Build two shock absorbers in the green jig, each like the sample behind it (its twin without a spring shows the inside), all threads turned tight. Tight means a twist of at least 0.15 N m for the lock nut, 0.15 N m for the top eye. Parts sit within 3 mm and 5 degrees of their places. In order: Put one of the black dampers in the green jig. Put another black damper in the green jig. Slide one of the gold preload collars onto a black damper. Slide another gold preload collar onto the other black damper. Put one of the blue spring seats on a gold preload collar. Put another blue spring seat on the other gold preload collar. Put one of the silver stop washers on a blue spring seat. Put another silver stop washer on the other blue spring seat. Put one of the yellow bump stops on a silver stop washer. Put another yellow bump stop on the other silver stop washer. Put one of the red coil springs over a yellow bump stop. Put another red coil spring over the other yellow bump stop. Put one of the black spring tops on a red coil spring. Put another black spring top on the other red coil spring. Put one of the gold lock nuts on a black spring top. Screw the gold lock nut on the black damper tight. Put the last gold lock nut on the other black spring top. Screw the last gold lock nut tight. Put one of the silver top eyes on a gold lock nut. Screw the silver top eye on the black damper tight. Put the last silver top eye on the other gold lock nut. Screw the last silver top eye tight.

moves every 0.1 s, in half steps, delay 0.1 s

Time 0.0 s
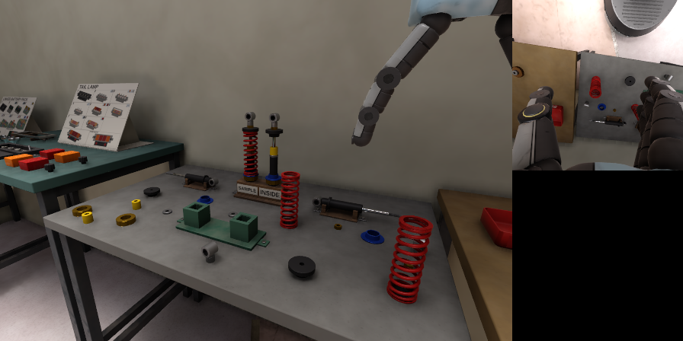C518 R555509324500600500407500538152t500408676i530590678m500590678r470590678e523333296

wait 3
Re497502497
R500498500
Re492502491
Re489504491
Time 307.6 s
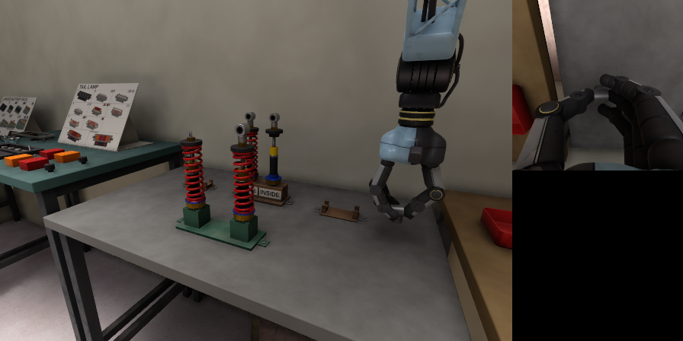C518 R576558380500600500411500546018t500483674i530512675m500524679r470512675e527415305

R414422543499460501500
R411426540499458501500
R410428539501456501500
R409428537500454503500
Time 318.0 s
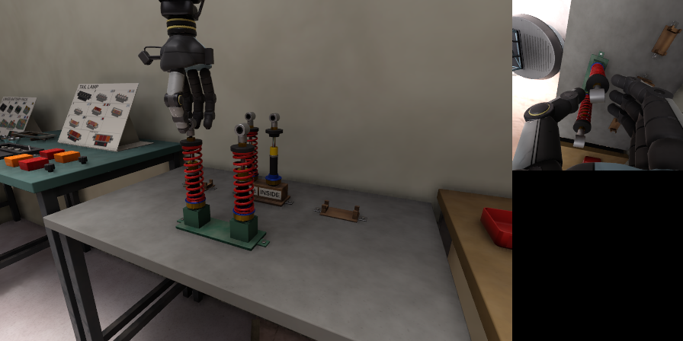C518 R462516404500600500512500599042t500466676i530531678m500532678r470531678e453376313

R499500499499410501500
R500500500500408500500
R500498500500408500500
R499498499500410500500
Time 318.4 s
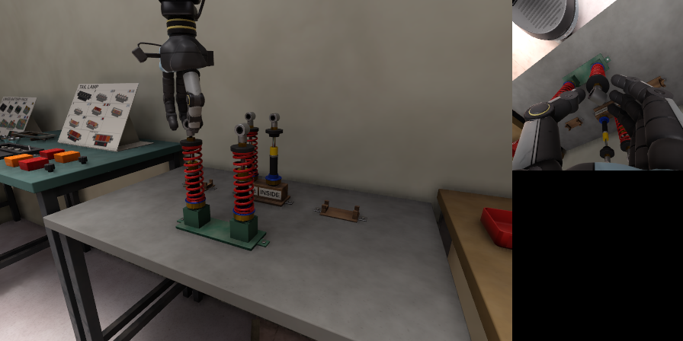C518 R462516403500600500446500584042t500466676i530531678m500532678r470531678e459376312

R500500500500410500500
R500500500500408500500
R500500500500408500500
R499500499500408500500
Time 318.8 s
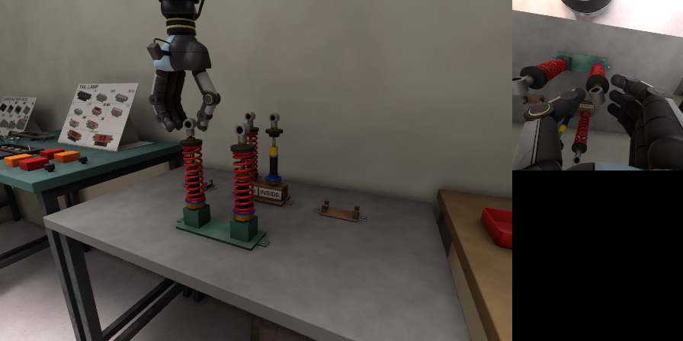C518 R461516403500600500405500531042t500466676i530531678m500532678r470531678e466377311

R499500499499406501500
R500500500499406501500
R503502500500406500500
R500500500500404500500
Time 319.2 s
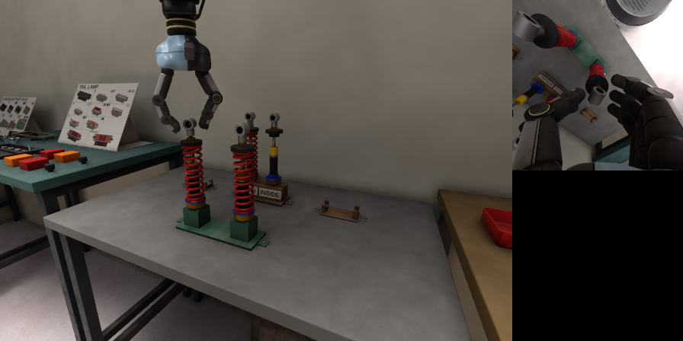C518 R461516403500600500408500461042t500466676i530531678m500532678r470531678e473379310

R499500499500404500500e548518496
R500500500500404500500t500503500i500497500m500497500r500497500
R501500501500404500500t500506500i500493500m500493500r500493500
R501500501500414500500t500509500i500490500m500490500r500490500
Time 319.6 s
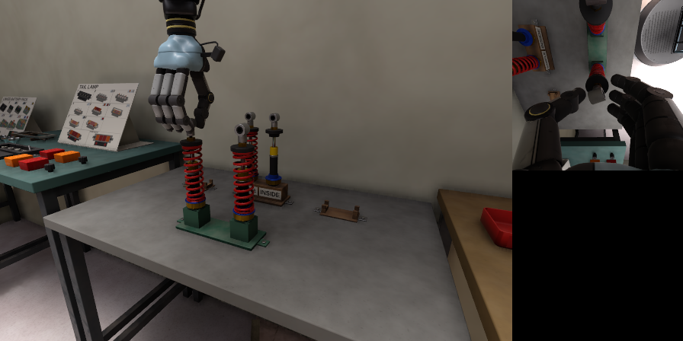C518 R462516403500600500457500410039t500467676i530530678m500530678r470530678e483383309

R501500501500450500500t500511500i500489500m500489500r500489500
R501500501500484500500t500511500i500494500m500490500r500495500
Rt500504500i500495500m500499500r500495500
Ri500499499m500497498r500499499
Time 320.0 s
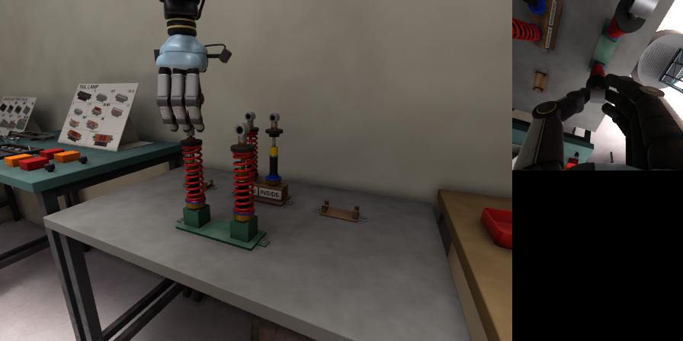C518 R462516403500600500487500401021t500477676i530520678m500521679r470520678e489386309

R500500500500510500500t500506497i500497498m500494497r500496498
R500500500500544500500t500511496i500495498m500490497r500494498
R501500501500580500500t500512495i500494498m500490497r500494498
R501500501500594500500t500512496m500489497r500495499
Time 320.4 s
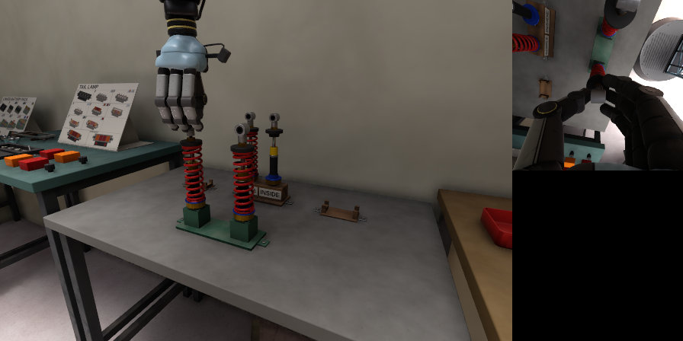C518 R462516404500600500466500406019t500479675i530516676m500522678r470515676e487385310

R503500500500596500500i500496499m500488496
R503500497501596499500m500487496
R501500499501596499500m500486496r500499500
R500498497500596500500r500499500
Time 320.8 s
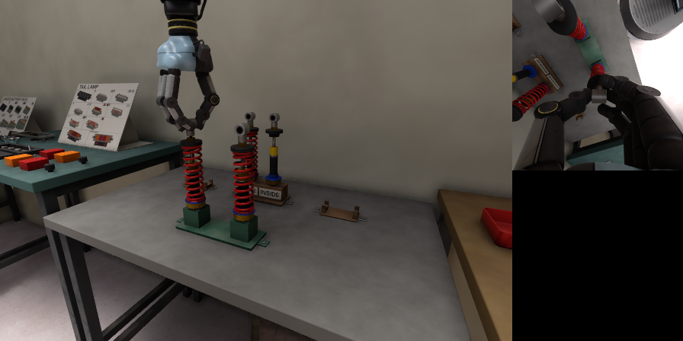C518 R462516404500600500412500452019t500481675i530511675m500523679r470511676e477381310

R501500499500596500500
R500500497500596500500
R500500497500594500500
R502500496500592500500
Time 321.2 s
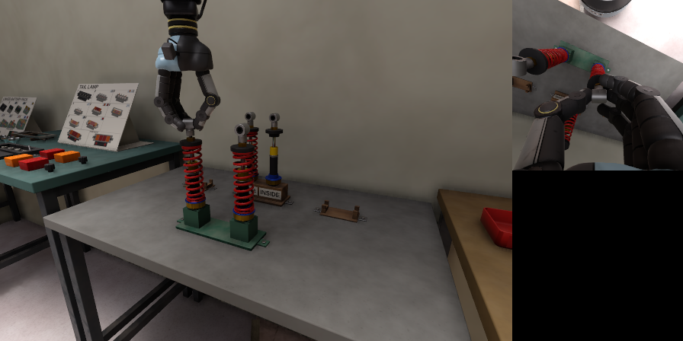C518 R462516403499600500403499523019t500481675i530511675m500523679r470511676e469378311

R500500497501592499500
R497500497501592499500
R497500497500592500500
R500500497499592499500
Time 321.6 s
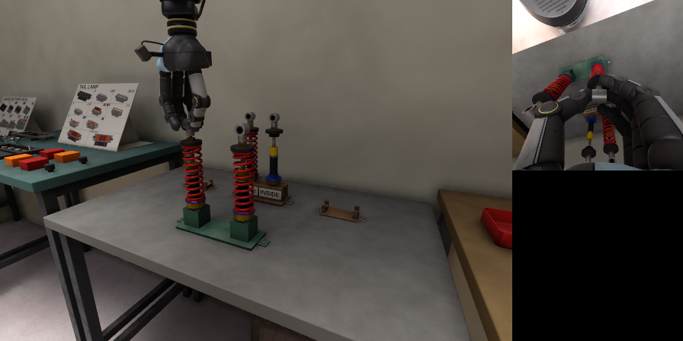C518 R462516403500600501439499580019t500481675i530511675m500523679r470511676e461376311

R499500499499592499500
R497500500500592500500
R499500499500592500500
R499500499500590500500
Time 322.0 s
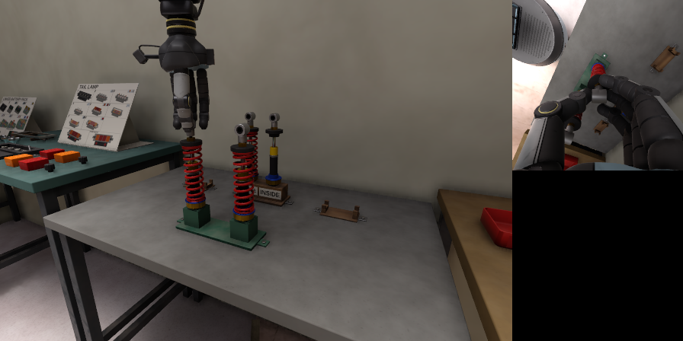C518 R462516403500600500504500600019t500481675i530511675m500523679r470511676e455375312

R497500500500590500500i500499500m500484495r500499500
R500502500500592500500
R500500500500592500500
R499500501500592500500
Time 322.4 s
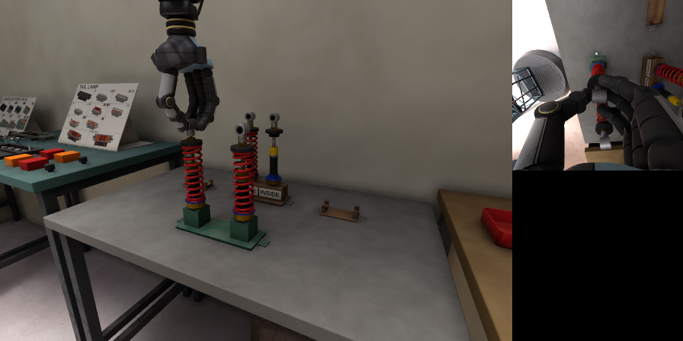C518 R461516403500600500567500574019t500481675i530510675m500523679r470510676e449375313

R499502501500592500500
R499500501500592500500
R500500500500592500500
R500502500500592500500
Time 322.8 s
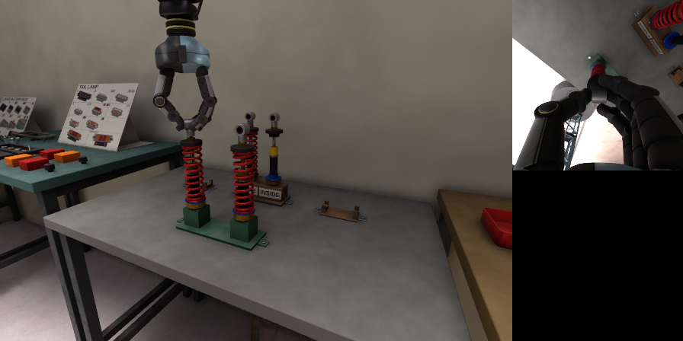C518 R461516403500600500599500515019t500481675i530510675m500523679r470510676e443375314

R501502501500592500500e479502507
R501500501500592500500
R501500501499592499500
R500502500500592500500
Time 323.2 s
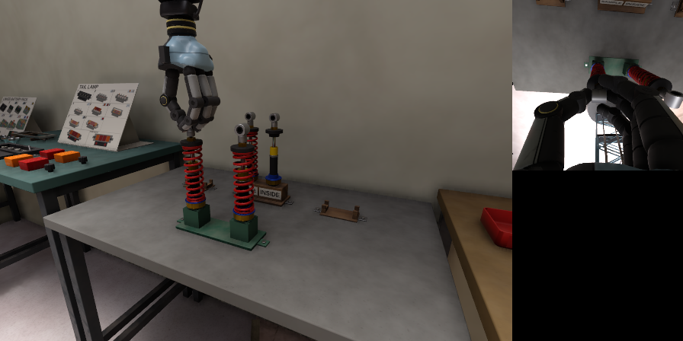C518 R461516403499600500585501448019t500481675i530510675m500523679r470510676e437376316

R501502501501592499500
R503500500501592499500
R501502501500592500500
R501502499500592500500t500506498m500490497
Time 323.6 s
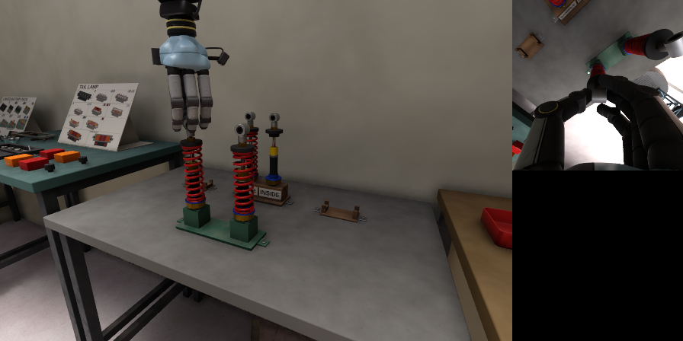C518 R461516404500600501532501405019t500481675i530510675m500523679r470510676e431377317

R502500496500592500500t500501500m500498500
R500500494500582500500t500499500i500501500m500501500r500501500
R502502496499550499500
Rt500499499i500502500m500501499r500502500
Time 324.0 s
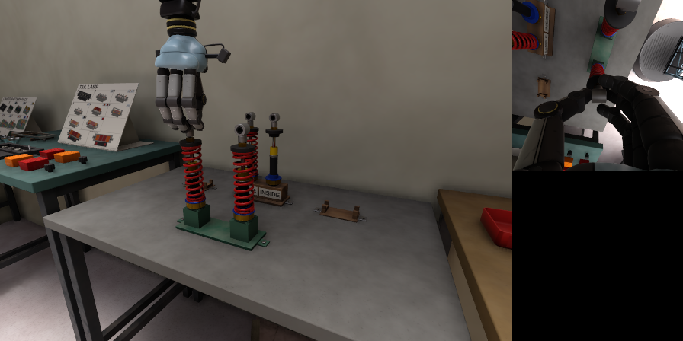C518 R462516403499600500471500404022t500479675i530510675m500524679r470510676e424378318

Ri500502500m500501500r500502500
Rt500496500i500505500m500504500r500505500
Rt500491501i500512502m500506500r500513502
Rt500486501i500516502m500509499r500517502
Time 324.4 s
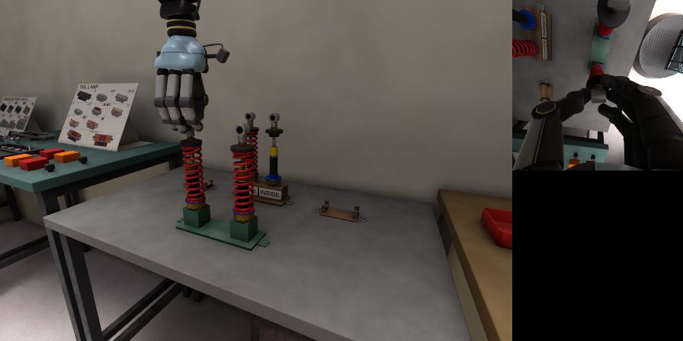C518 R462516403500600500468500405026t500477675i530514675m500526679r470514676e423379319

Rt500485500i500515502m500506499r500515502
Rt500491500m500502499
Rt500499500i500505501m500499500
R500500500500476500500t500503500r500502500
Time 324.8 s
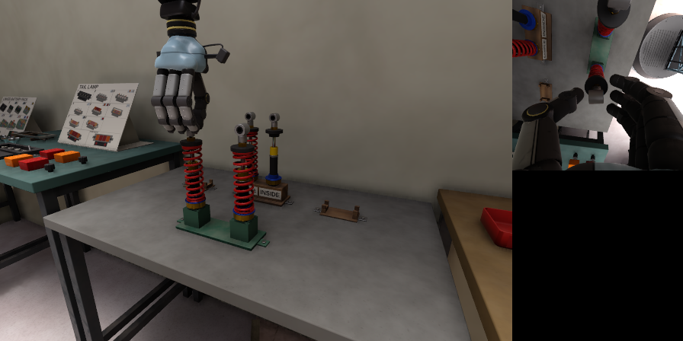C518 R462516403500600500468500405046t500463676i530529677m500533678r470530678e423379319

R500500500500438500500
R501498499501412501500i500501500
R503498500501406501500
R501498501500406500500
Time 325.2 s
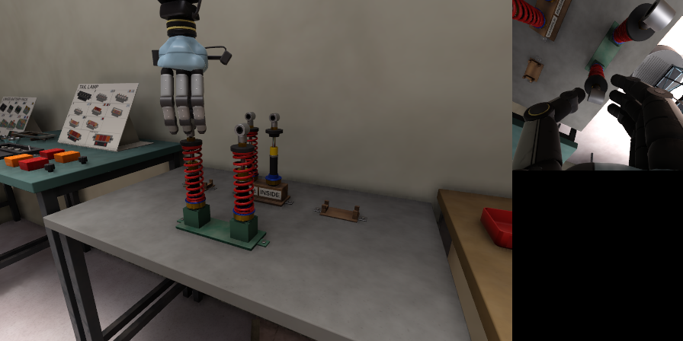C518 R462516403500600500516500401042t500466676i530531678m500532678r470531678e427377318

R500500500500406500500
R500500500499406501500
R501500499499408501500
R501500501500410500500
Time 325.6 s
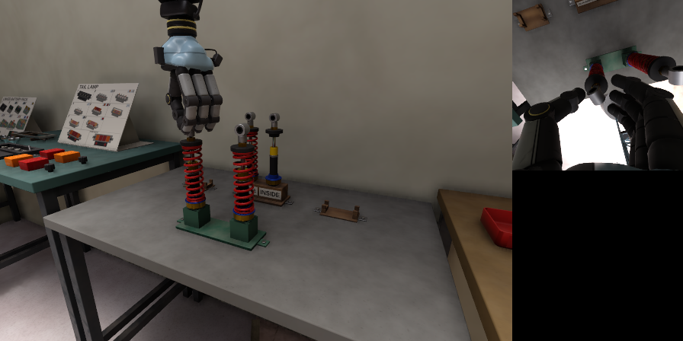C518 R462516403500600500576500435042t500466676i530531678m500532678r470531678e434376316

R500500500500410500500
R500498500500410500500
R501500501499412501500
R500500500499412501500
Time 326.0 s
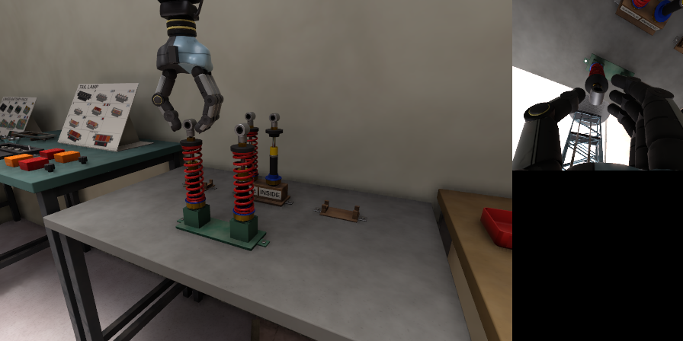C518 R462516403500600500600500498042t500466676i530531678m500532678r470531678e440376315

R500500500499410501500
R500498500501410501500
R499500501501410501500
R500500500500410500500
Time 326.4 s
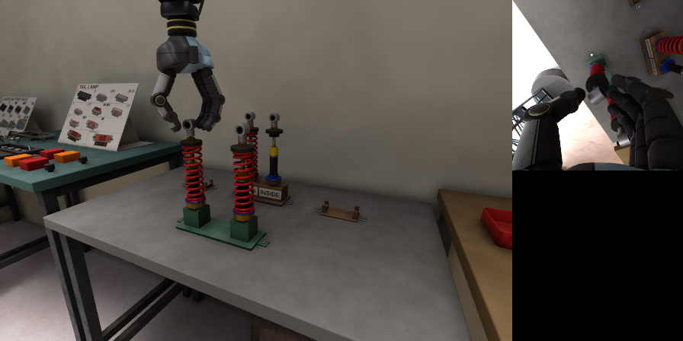C518 R462516403500600500580500561042t500466676i530531678m500532678r470531678e446375314

R500500500500410500500
R500500500499410501500e535504497
R500500500499410501500
R501500501500410500500
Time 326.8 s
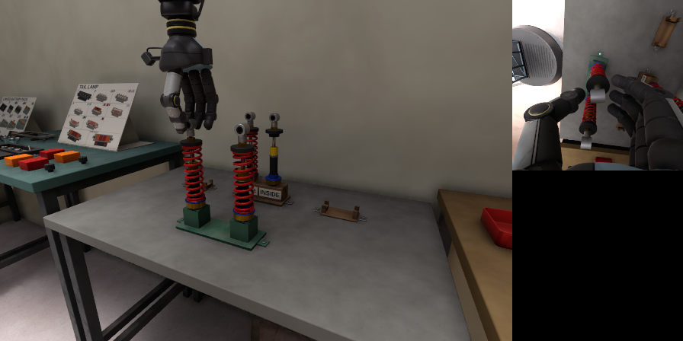C518 R462516403500600500523500597042t500466676i530531678m500532678r470531678e452376313

R499500501500408500500
R499500499500406500500
R500500500500406500500
R500498500500406500500
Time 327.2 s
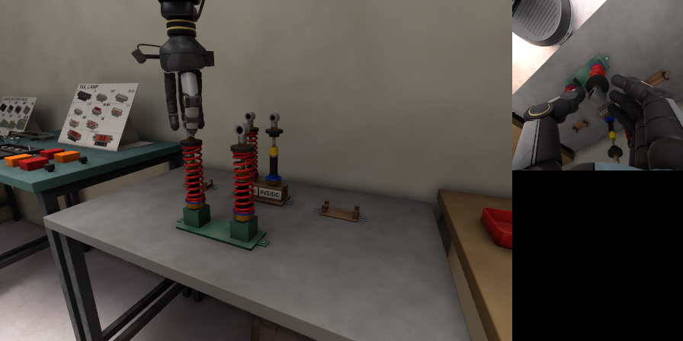C518 R462517403500600500455500589042t500466676i530531678m500532678r470531678e458376312

R500500500500406500500
R501500499499406501500
R500500497499406501500
R500500500500406500500
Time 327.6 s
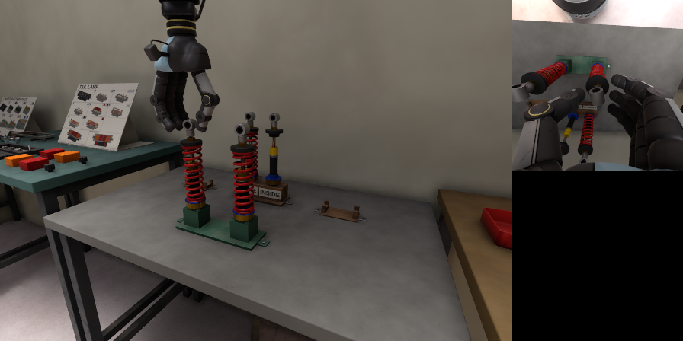C518 R462516403500600500408500539042t500466676i530531678m500532678r470531678e465377311

R500500500500406500500
R500500500500406500500
R501500499500406500500
R501500499500406500500
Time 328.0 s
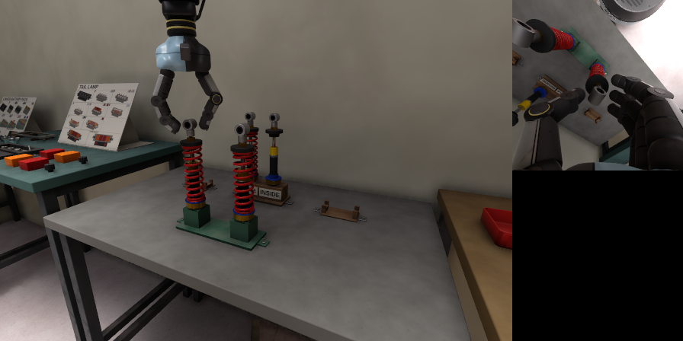C518 R462516403500600500405500469042t500466676i530531678m500532678r470531678e473379310

R500500500500408500500
R500500500500408500500t500502500i500497500m500497500r500497500
R501500501500406500500t500506500i500494500m500493500r500494500
R501500501500414500500t500509500i500490500m500490500r500491500e548522498
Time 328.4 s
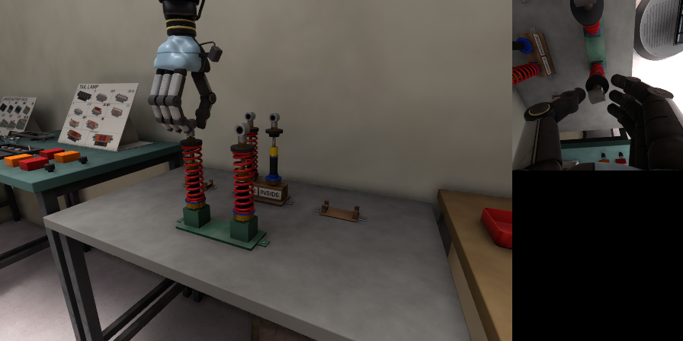C518 R462516403500600500448500415040t500467676i530530678m500530678r470530678e481382310

R501500501500450500500t500511500i500489500m500489500r500489500
R500500500500484500500t500511500i500489500m500490500r500489500
Rt500504500i500495500m500500499r500495500
Rt500499500i500500499m500498499r500501500
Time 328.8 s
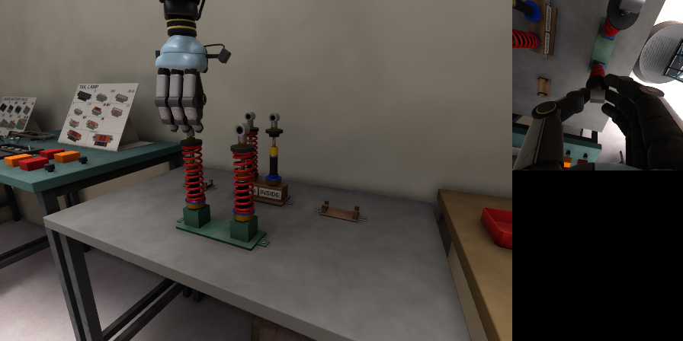C518 R462516403500600500477500403021t500477676i530518678m500521679r470518678e488385309

Rt500504498i500499499m500494498r500500499
Rt500510496i500496498m500491497r500496498
Rt500514495i500494498m500490497r500494498
R501500501500510500500
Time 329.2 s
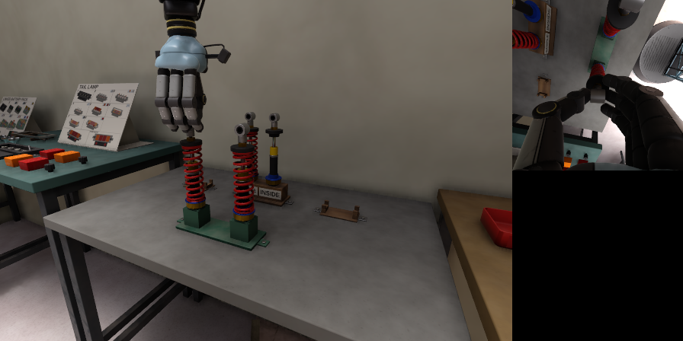C518 R462516403500600500477500403020t500478675i530516677m500521678r470516677e488385309

R501500501500544500500m500489497r500497499
R501500501500578500500i500498500m500487496r500498499
R501500499500592500500r500498500
R501500499500594500500m500486496
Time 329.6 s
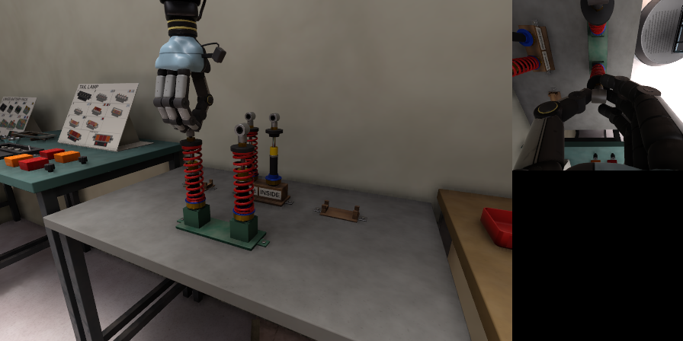C518 R462517404500600500441500419019t500480675i530512676m500523679r470512675e483383310

R501500499500594500500
R501500499501596499500
R500500497501596499500
R500500497500594500500
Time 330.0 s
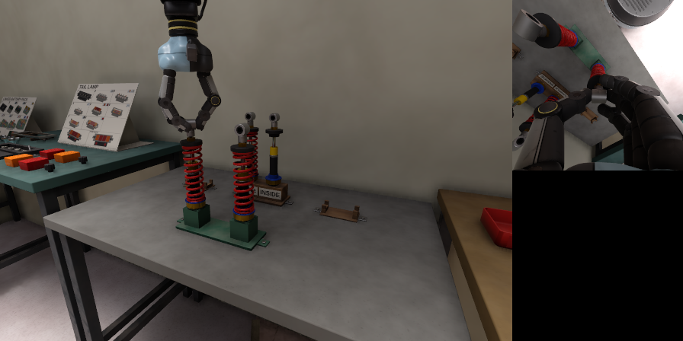C518 R462517403500600500402500478019t500480675i530511676m500523679r470511676e474380311

R500500497500594500500
R500500497500594500500
R500500497500594500500
R500500497501592499500
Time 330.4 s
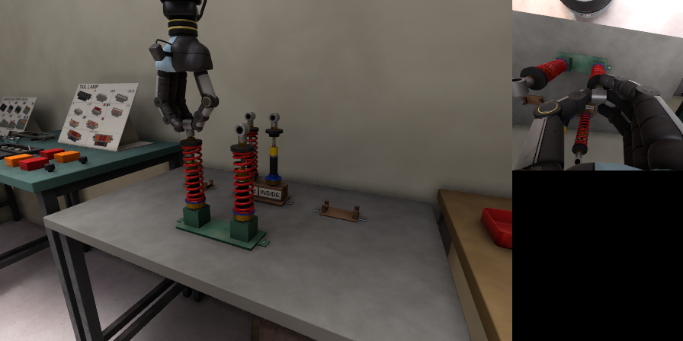C518 R462516403499600500412499547019t500480675i530511676m500523679r470511676e466378311

R499500499500590497500
R497500497500590500500
R499500499500590500500
R499500499500590500500
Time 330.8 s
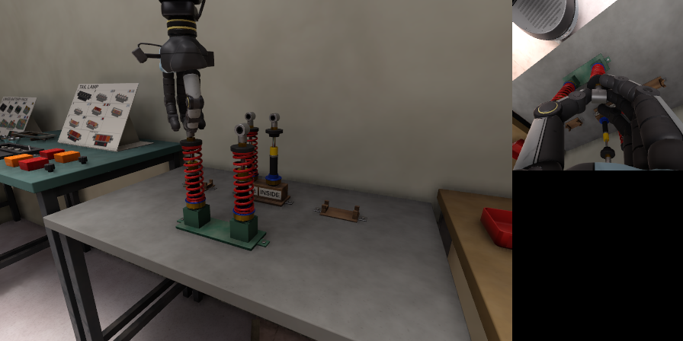C518 R462516403500600501461499592019t500480675i530511676m500523679r470511676e459376312

R497500500500590500500
R499500499500590500500
R499500499500590500500t500510497i500499500m500485496r500499500
R497500500500592500500
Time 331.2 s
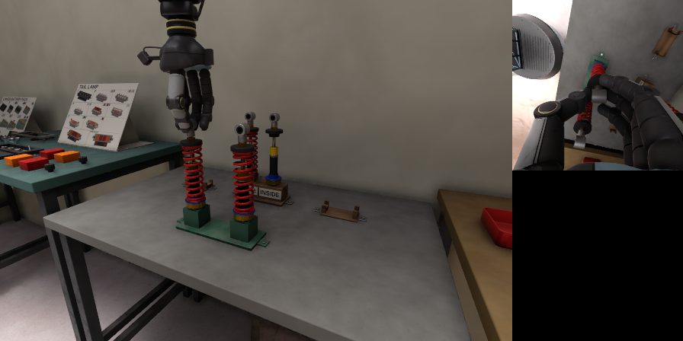C518 R462516403500600501528499596019t500481675i530511676m500523679r470511676e453375312

R499500501500592500500
R500502500500590500500i500499500m500483495r500499500
R500502500500590500500
R499502501500590500500
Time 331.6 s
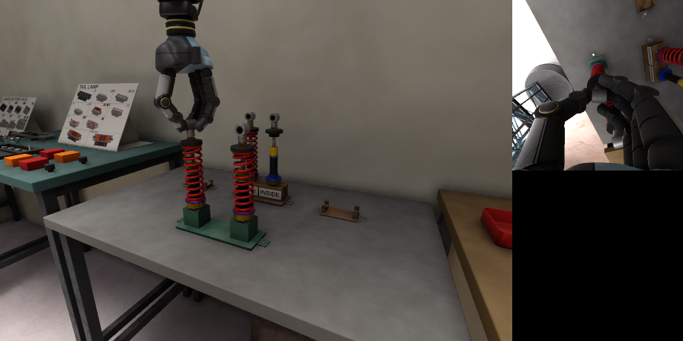C518 R461516403500600501582500557019t500481675i530510676m500523679r470510676e447375313

R499502501500590500500t500511496i500499500
R500502500500590500500
R500502500500590500500e480504508
R500502500500590500500
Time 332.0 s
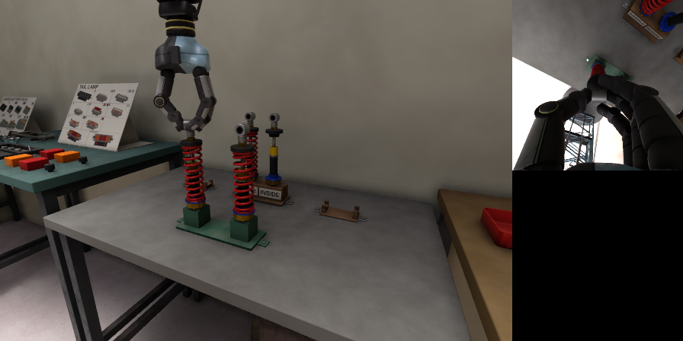C518 R461516403500600501600500493018t500481675i530509676m500523679r470510676e440375315

R501502501500590500500
R501502501500592500500
R501502501500592500500
R503502500500594500500
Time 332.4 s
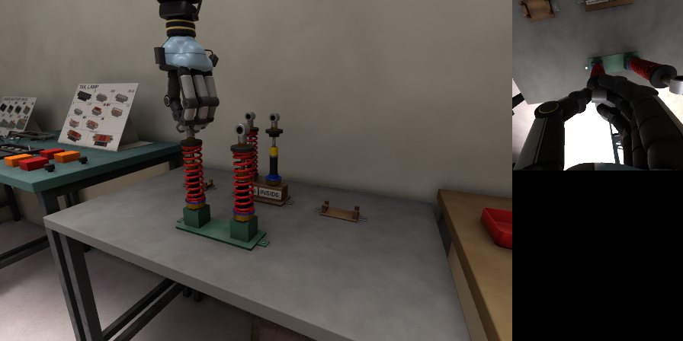C518 R461516404500600500572500431018t500481675i530509676m500523679r470510676e435376316

R503502500500594500500
R503502500500594500500r500499500
R501502499500594500500t500505499m500492498
R500502494500596500500t500499500m500500501r500501500
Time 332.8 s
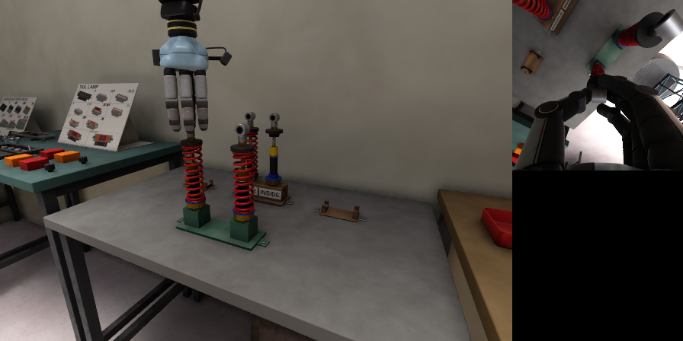C518 R462516404500600500510500401018t500481675i530509676m500523679r470509676e429377318

R500502494500574500500i500501500m500501500
R499502496500536500500r500502500
Rt500500499i500502500m500501499r500502500
Rt500499499i500503500m500501499r500503500
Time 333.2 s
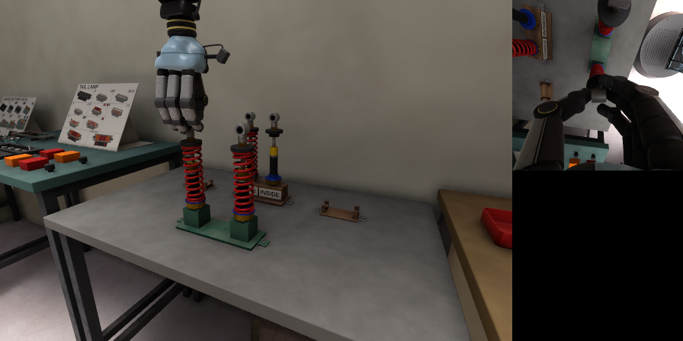C518 R461517403499600500468500405022t500479675i530510676m500524680r470511676e423378319

Rt500495500i500507501m500505500r500507501
Rt500489500i500514501m500507499r500514501
Rt500484501i500517502m500508500r500516502
Rt500485500i500514501m500505499r500513501
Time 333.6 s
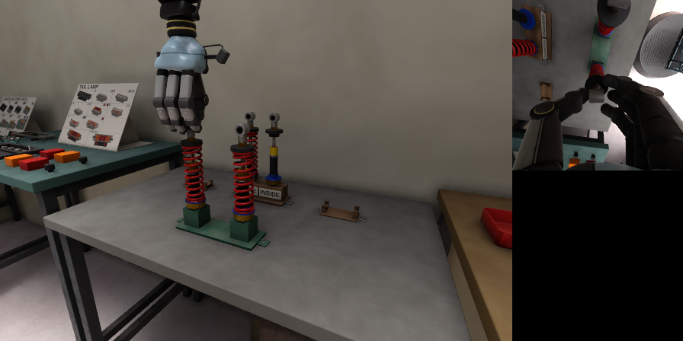C518 R461517403499600500468500405034t500472675i530519677m500529679r470520677e423378319

Rt500493500i500509501m500501499r500508501
R500500500500488500500t500501500
R501500501500452500500m500499500
R503500500500420500500t500504500r500501500
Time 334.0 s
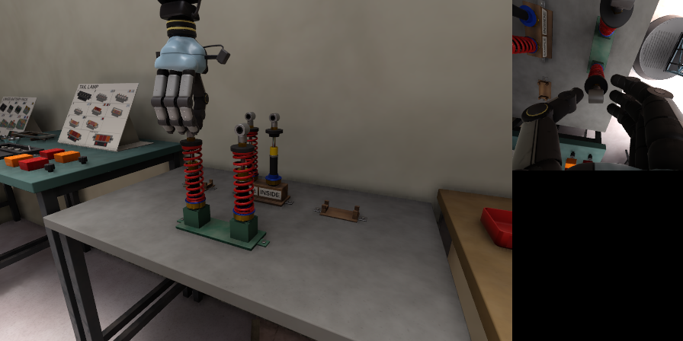C518 R461517403500600500476500403045t500463676i530531678m500532678r470530678e424378319

R503498500500408500500
R500498500500406500500
R500500500500406500500
R500500500500406500500
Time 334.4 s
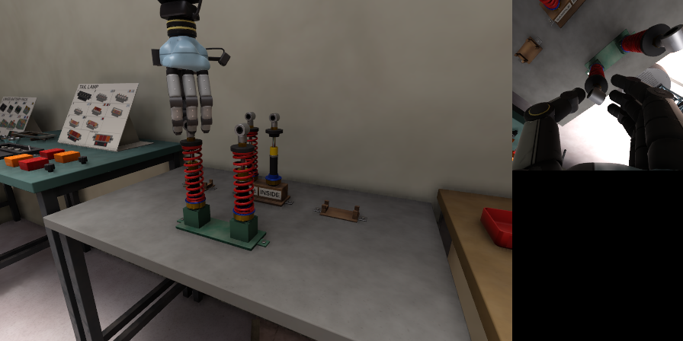C518 R462517403500600500543500410042t500466676i530531678m500531678r470531678e430377317

R500500500500406500500
R500500500499406501500
R501500501499408501500
R501498501500410500500
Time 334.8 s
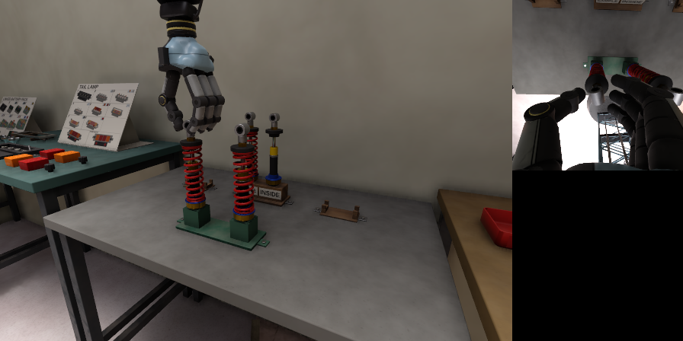C518 R462517403500600500591500459042t500466676i530531678m500531678r470531678e436376316

R500498500500410500500
R500500500499410501500
R501502501499412501500
R500500500501412501500
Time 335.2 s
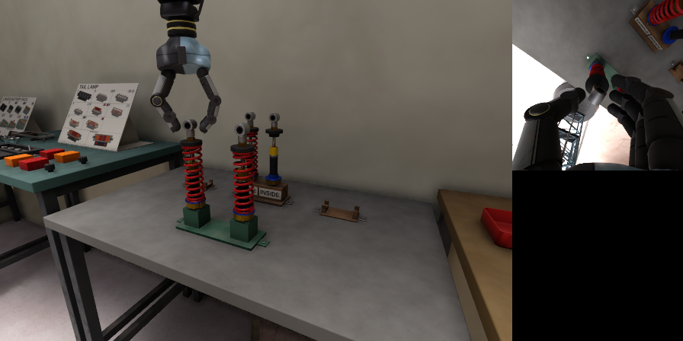C518 R462517403500600500597500526042t500466676i530531678m500531678r470531678e442376315

R497498500501410501500
R500498500500410500500
R501502501499410501500
R500500500499408501500
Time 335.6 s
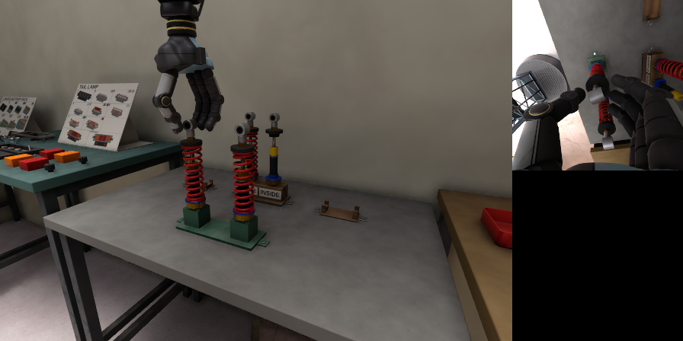C518 R462517403500600500559500581042t500466676i530531678m500531678r470531678e448375314

R500500500500408500500
R499500501500406500500
R499500501500406500500e537504495
R500500500500406500500
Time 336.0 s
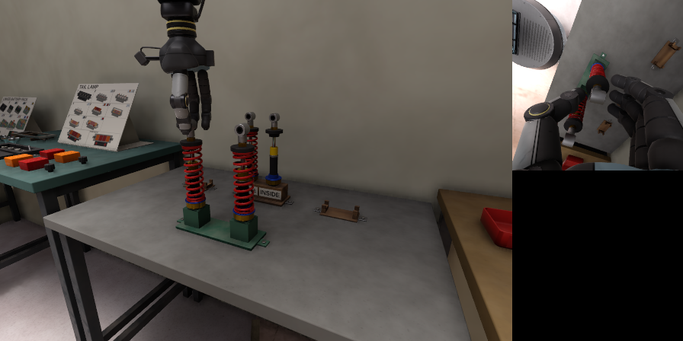C518 R461517404500600500493500600042t500466676i530531678m500531678r470531678e454376313

R500498497500406500500
R499498499499406501500
R500500500499408501500
R501502499500408500500
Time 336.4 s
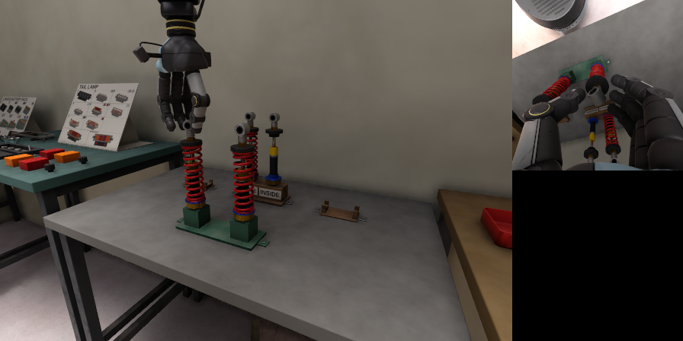C518 R461517403500600500430500571042t500466676i530531678m500531678r470531678e462377312

R500500500500406500500
R500498500500406500500
R500500500500406500500
R500500497500406500500
